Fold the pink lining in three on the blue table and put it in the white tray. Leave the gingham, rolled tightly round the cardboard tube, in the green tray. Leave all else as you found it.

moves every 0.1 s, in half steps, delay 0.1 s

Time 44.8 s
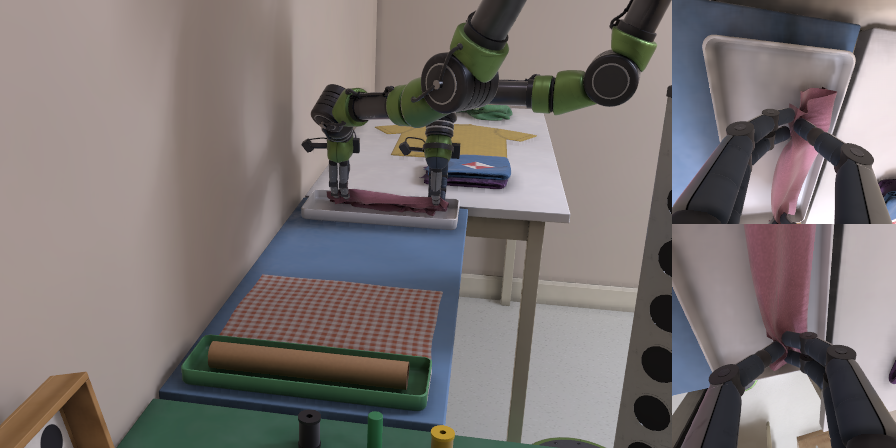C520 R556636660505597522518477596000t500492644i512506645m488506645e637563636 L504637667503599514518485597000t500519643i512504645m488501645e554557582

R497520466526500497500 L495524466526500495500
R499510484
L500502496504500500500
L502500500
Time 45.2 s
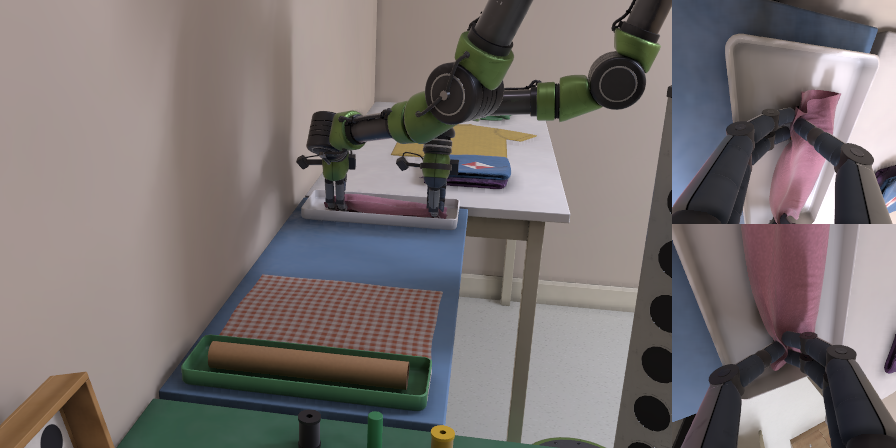C520 R555640655507593536517463591000t500492644i512506645m488506645e637564631 L502641662506596528517471594000t500519643i512504645m488501645e555560575

hold
hold
L502496500i500510494m500510495
R502498498498500500500t500507496i500497498m500495497 L502494502t500491497i500501497m500502498
Rt500493500i500509501m500509500 L502494504498500500500t500500501i500485501m500486501
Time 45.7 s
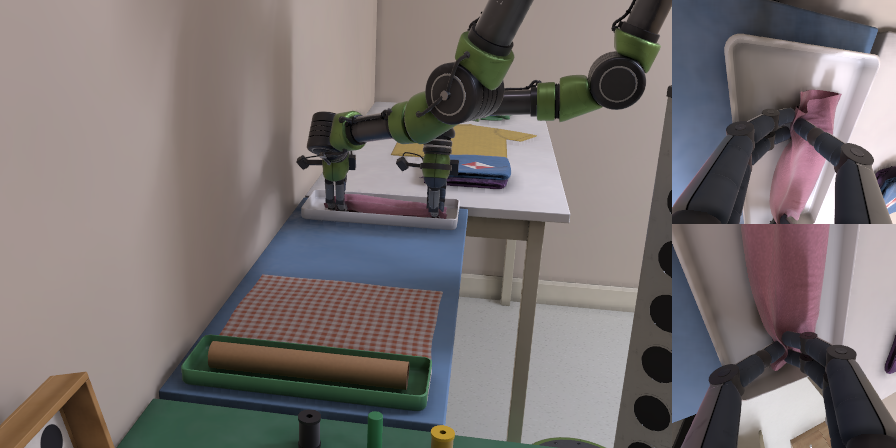C520 R555640655506593536517464592000t500492644i512506645m488506645e637564631 L502641662505596528517471594000t500519643i512504645m488501645e555560575

R502496500498500500500t500483502i500517502m500518501 L504494506t500507502i500477502m500475502
R502496500498500500500t500481502i500519502m500520502 L504494506t500509503i500473502m500474502
R502492500496500502500t500486502m500514502 L504490506496500500500t500508502m500482501
R502474500486500503500i500506501 L504472508486500503500i500490500m500492500
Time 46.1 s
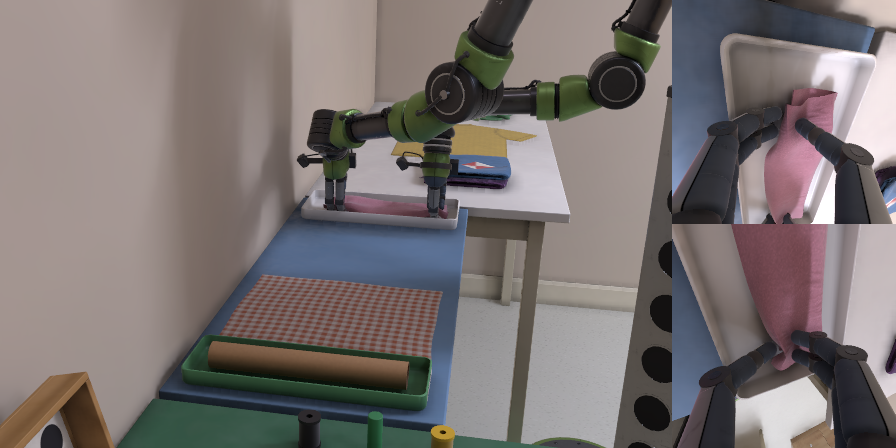C520 R555639655507594535517465592022t500480645i512519646m488519646e637564631 L503640663505596527517472594022t500523645i512485646m488483646e555560575

R502458502474500505500i500502500m500502500 L504456512474500505500t500501500
R505460514462500508500 L505456522462500508500
R507476526458500508500 L507472532458500508500
R507502530464500505500 L507498534464500507500
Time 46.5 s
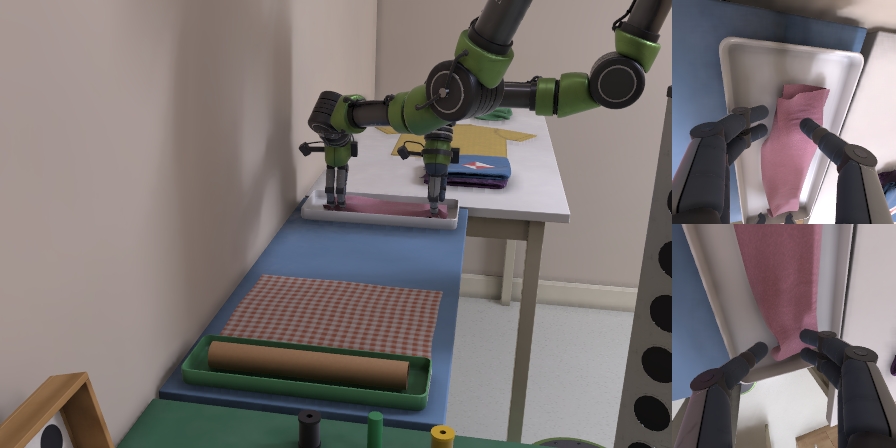C520 R555634655504597522518477596034t500474646i512525647m488525647e638564633 L503635664503599515518485597034t500526646i512475646m488475646e555559578

R505522526474500505500 L507522528474500505500
R505542516484500503500 L505540516484500505500
R504548508t500496500i500504500m500504500 L504546508t500504500i500496500m500496500
R504538502 L504536502
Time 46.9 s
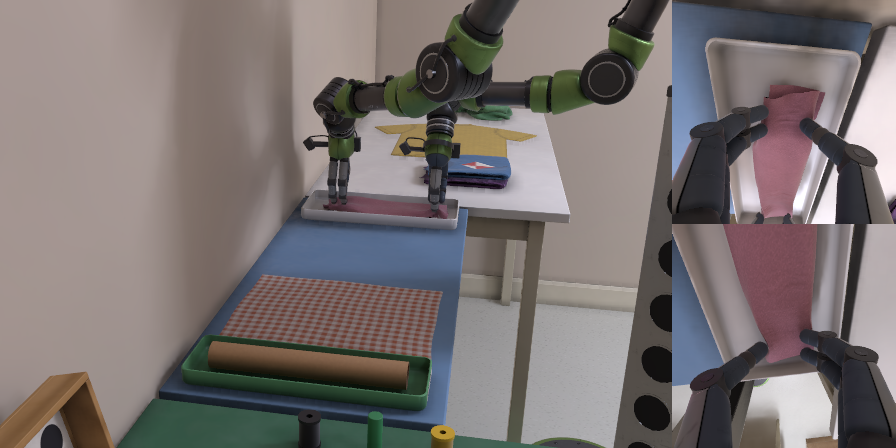C520 R556637660501600504518495598035t500474646i512525647m488525647e636563638 L504637669500600497518503598034t500526646i512475646m488475646e552553589

Rt500497500i500503500 Lt500504500m500497500
Lt500505500
R502500500t500496500i500503500m500503500 L502504496t500508501i500497500m500497500
R502474498t500495500i500504500m500503500 L502478494t500509501
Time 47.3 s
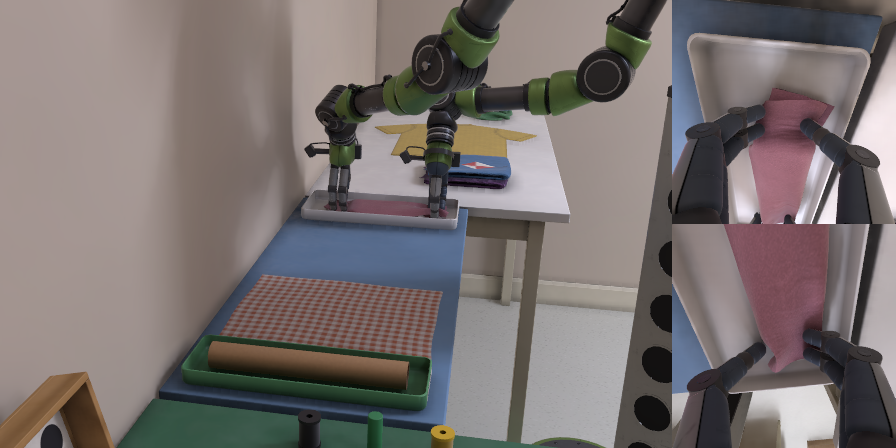C520 R556641660500600503518497598040t500471645i512529646m488529647e634562639 L504641670499600497518503598039t500527645i512471646m488471646e550551592

R504448494502502500500t500493500i500505500m500505500 L503450486500502498500t500509501
R509432484502510500500t500488500i500512500m500511500 L511434466500508500500t500507501
R521440473500518500500t500482500i500518500m500518500 L520438441500518500500t500500501
R532460461500530500500t500477500i500524500m500524500 L533456413500528500500t500497500
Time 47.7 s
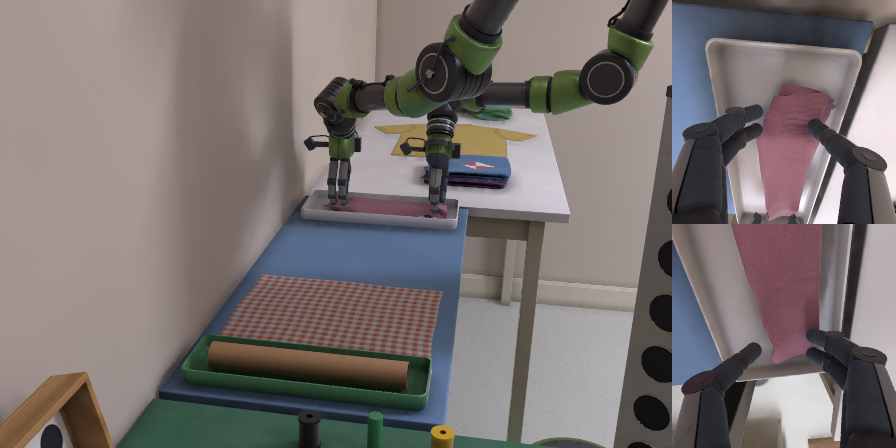C520 R556635659500600504520496598052t500464645i512534647m488534647e637563637 L504635668499600497520503598050t500536645i512469646m488469646e553554587

R540476454498538500500t500482500m500519500 L540472392502538498500
R544484452498544500500 L543484380502542498500
R546486450498544500500 L543488378502544496500
R546488450498544502500 L543488378502544498500
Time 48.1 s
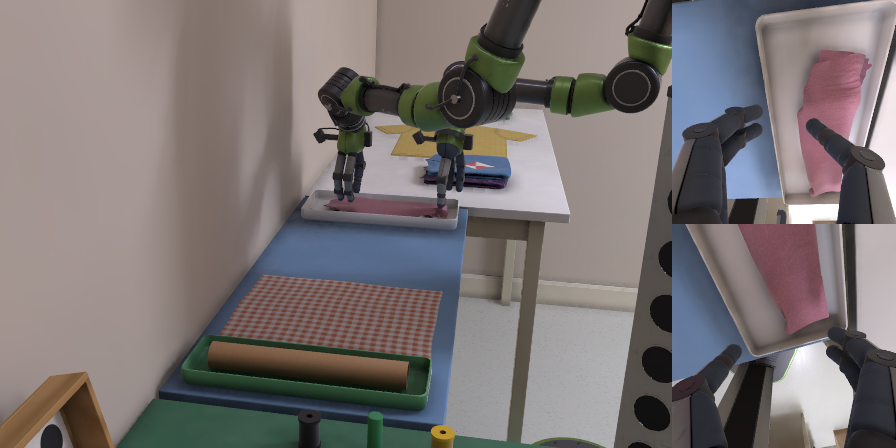C520 R563629652501600503540497592097t500442645i512556647m488556647e648566632 L510629651499600498539502592048t500533646i512469646m488469646e562562573

R546488450498544502500 L545488376502544498500
R546488450498546502500 L545488376502544498500
R544488452498544500500 L543488382500542498500
R533492467498530500500 L531490419500530498500
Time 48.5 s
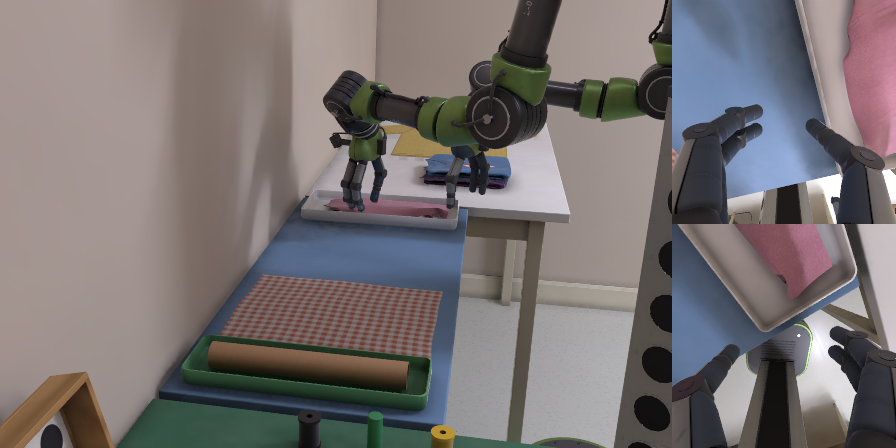C520 R570627643501600502563498578099t500441645i512557647m488558647e662568626 L517627630499600500561501579047t500533646i512469646m488469646e572567559

hold
L506498488
hold
hold
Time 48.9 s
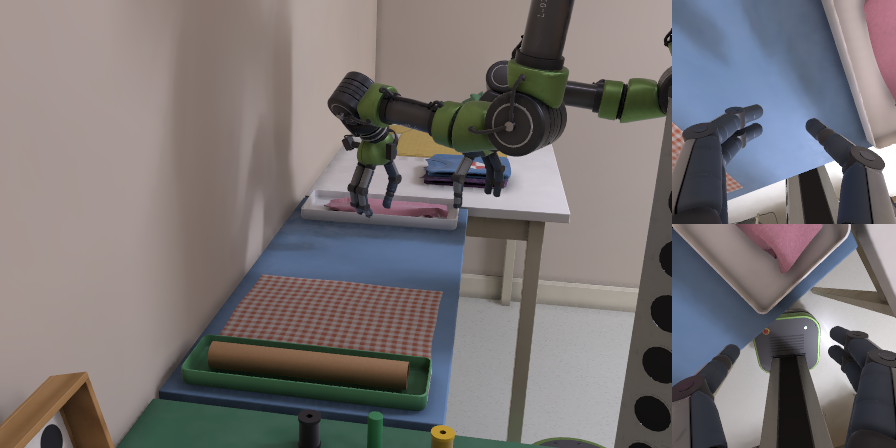C520 R574626639501600501573499569099t500441645i512557647m488558647e668568624 L521626620500600500571500570047t500533646i512469646m488469646e576567554

R502500498
hold
R504500496
R502502496 L502498498
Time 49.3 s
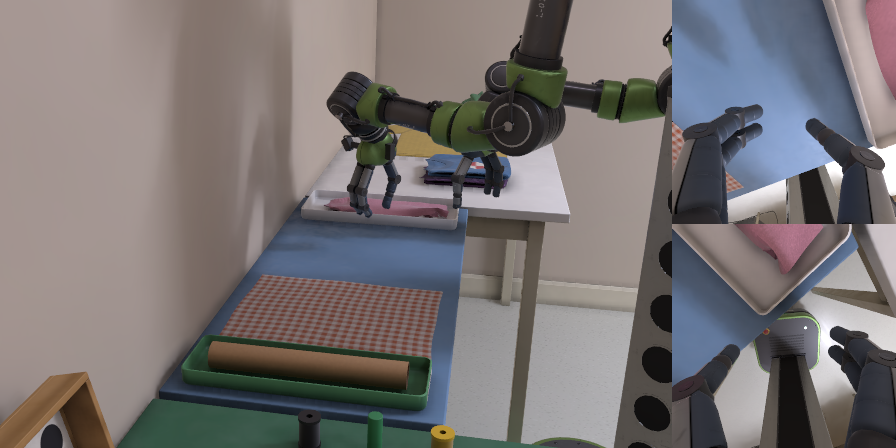C520 R574626639501600500572499569099t500441645i512557647m488558647e668568624 L521626620500600500571500570047t500533646i512469646m488469646e576567554

hold
hold
hold
R502498498
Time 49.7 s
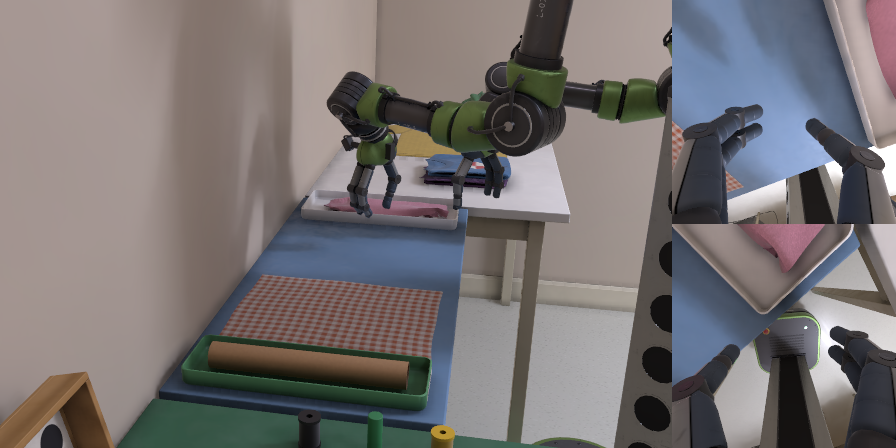C520 R574626639501600500572499569099t500441645i512557647m488558647e668568624 L521626620500600500571500570047t500533646i512469646m488469646e576567554

hold
B500502503
B498508512
B495517526
B492526539
B490533551
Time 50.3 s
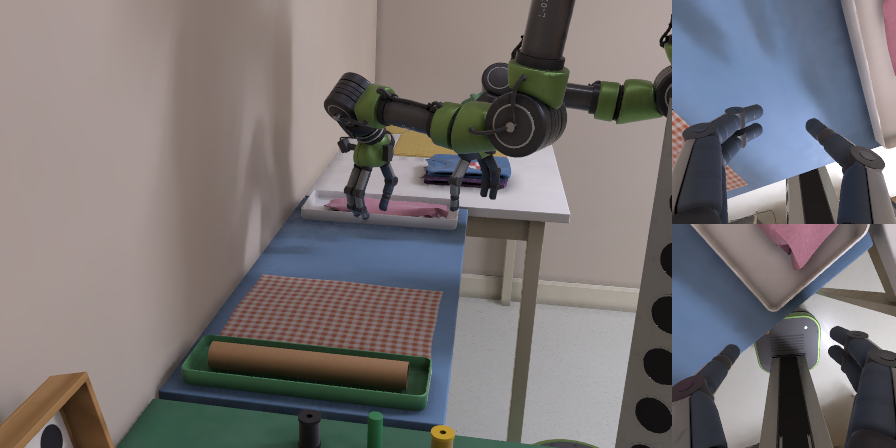C520 R571626634501600500570499572099t500441645i512558647m488558647e665568622 L518626613500600499568501573047t500533646i512469646m488469646e575567549

B488539561
B486544569
B485547574
B484549577
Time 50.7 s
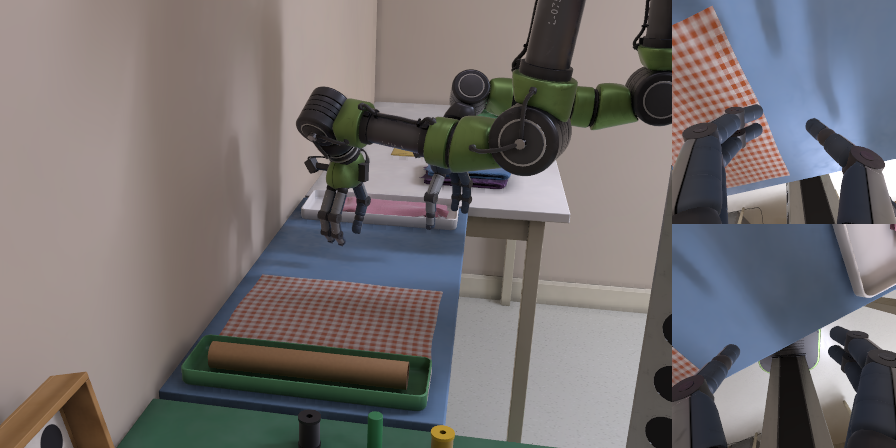C520 R553626606501600501556499583099t500441645i512558647m488558647e648568611 L505626577500600500555500584047t500533646i512469646m488469646e573567524

B484549577
B484547574
B486544569
B487539562
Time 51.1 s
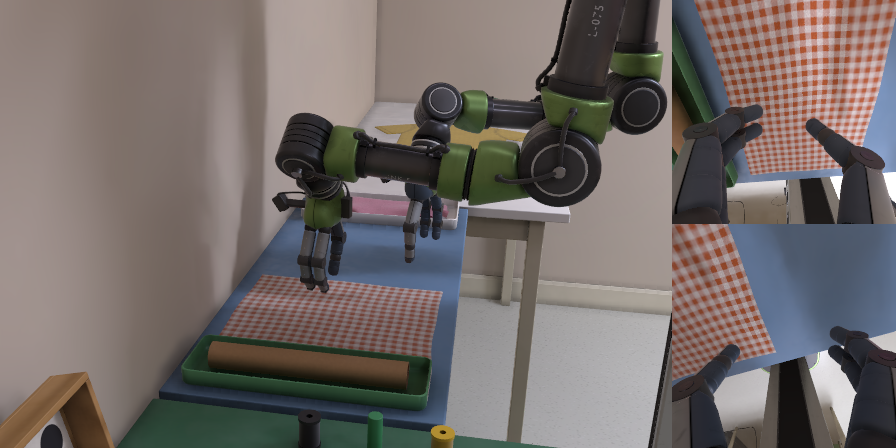C520 R538626567501600501537498593099t500441645i512558647m488558647e630568593 L498626527500600500535500594047t500533646i512469646m488469646e576567491

L502498504 B490533552
B492525540
B495517527
B498508514
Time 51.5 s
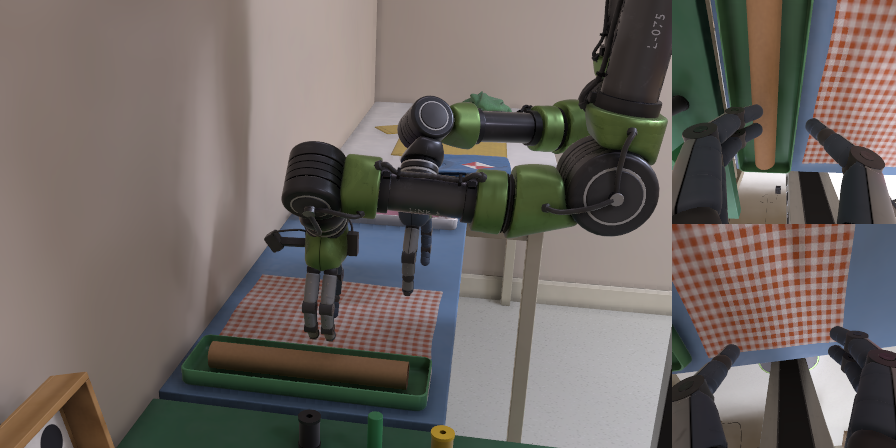C520 R533626537501600502521498598099t500441645i512558647m488558647e620568578 L500626492500600500519500598047t500533646i512469646m488469646e582567469

hold
hold
hold
hold
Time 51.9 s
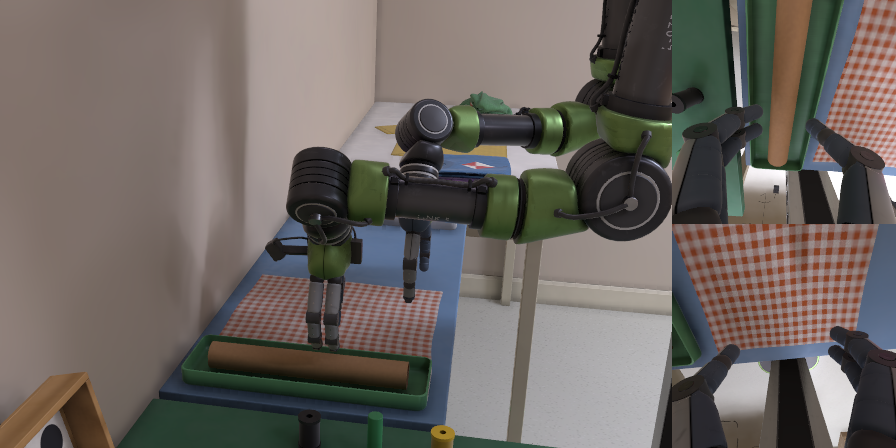C520 R533626534501600501519499598099t500441645i512558647m488558647e618568576 L500626488500600500517500599047t500533646i512469646m488469646e583567466

hold
R496530498 L494522496
R488562502 L486544499500502500500
R486576505500502502500 L484558501
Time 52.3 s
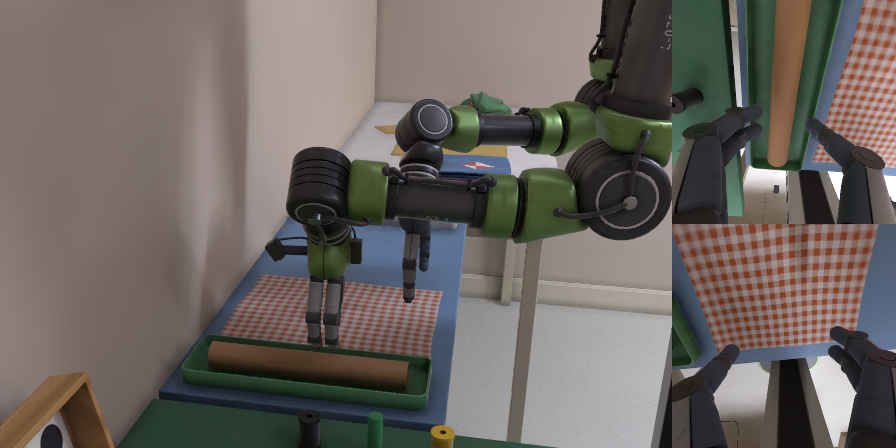C520 R533627534501600501519499598099t500441645i512558647m488558647e618568576 L500626487500600500517500599047t500533646i512469646m488469646e583567466

R490568502 L488554502500502502500
R496554502 L496548502
R502544500 L502540500
R502526500 L504526500
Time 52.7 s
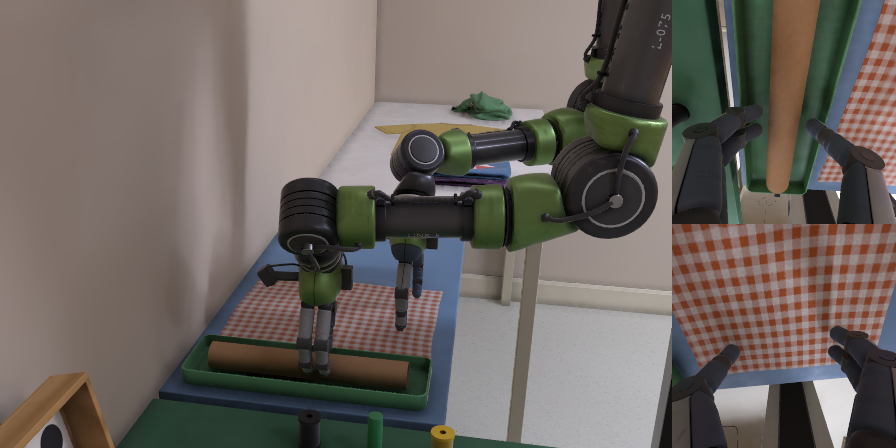C520 R530640534500600501520499598099t500441645i512558647m488558647e615568575 L497636488500600500518500598047t500533646i512469646m488469646e580567467

R502512500 L502510500500500500500
hold
hold
hold
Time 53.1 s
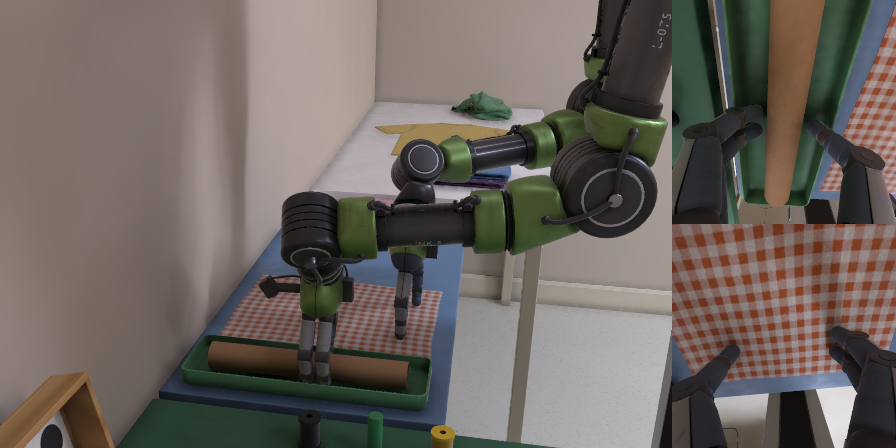C520 R530642534500600501520499598100t500441645i512558647m488558647e615568575 L498639487500600500518500598047t500533646i512469646m488469646e579567467

L502500500
hold
L500500500
L500500502
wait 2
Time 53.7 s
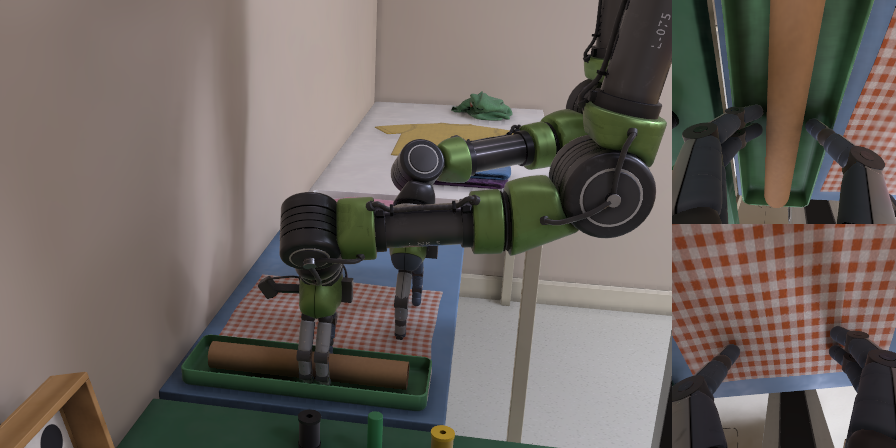C520 R530642534500600501520499598100t500441645i512558647m488558647e615568575 L498640488500600500518500598047t500533646i512469646m488469646e579567467

hold
R514506503t500499500i500501500 Lt500496500i500504500m500504500
R524506505500498500500 Lt500495500i500505500m500505500
R536506507 Lt500495500
R540506506t500500501 Lt500495500i500505500m500505500
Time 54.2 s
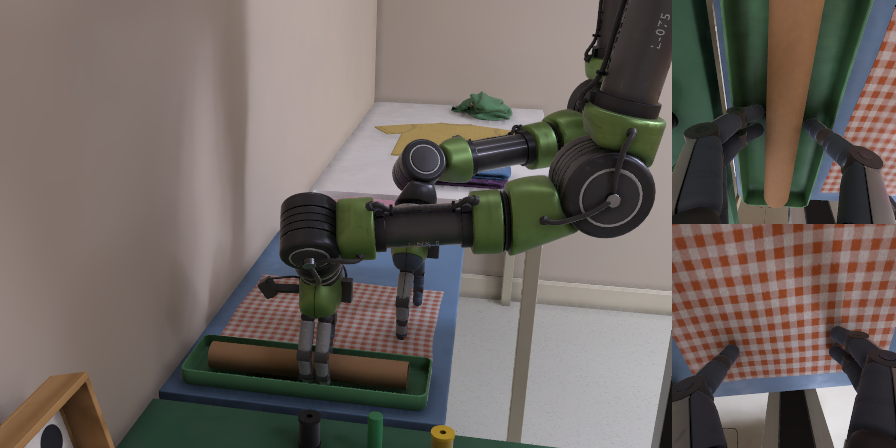C520 R531642534500600501520499598100t500440645i512558647m488558647e616568575 L498640488500600500518500598042t500531646i512471646m488471646e579567467

R542506506500498500500m500499500 L502498500t500495500i500505500m500505500
R540506508 Lt500495500m500505500
R540506508 Lt500498500i500501500m500501500
R540506506502498498500 Lt500494498i500504499m500504499
